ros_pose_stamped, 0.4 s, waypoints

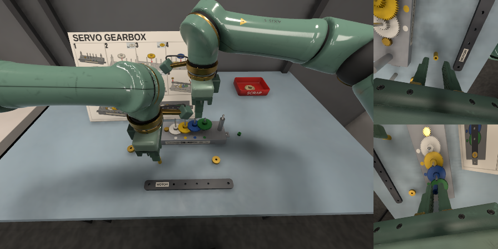R 514 -87 120, -1 -1 -100, 99 -12 -1, 11. L 428 44 67, 0 0 -100, -99 12 0, 29. Base. Head -8 49. Camera 216 -10 414, 65 -9 -75, -14 -99 0
right_pose: {position: {x: 0.5139, y: -0.0868, z: 0.1205}, orientation: {x: -0.749, y: -0.663, z: 0.005, w: 0.001}}
right_gripper: {position: 0.0107}
left_pose: {position: {x: 0.4281, y: 0.0445, z: 0.0668}, orientation: {x: 0.664, y: -0.748, z: 0.001, w: 0.001}}
left_gripper: {position: 0.0289}
base: {forward: 0.0000, left: 0.0000, turn_left: 0.000}
head: {pan: -0.139, tilt: 0.854}

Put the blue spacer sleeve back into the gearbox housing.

right_pose: {position: {x: 0.5178, y: -0.0793, z: 0.1119}, orientation: {x: -0.749, y: -0.663, z: 0.000, w: 0.001}}
right_gripper: {position: 0.0000}
left_pose: {position: {x: 0.4278, y: 0.0445, z: 0.0532}, orientation: {x: 0.664, y: -0.748, z: -0.001, w: 0.000}}
base: {forward: 0.0001, left: 0.0000, turn_left: 0.000}
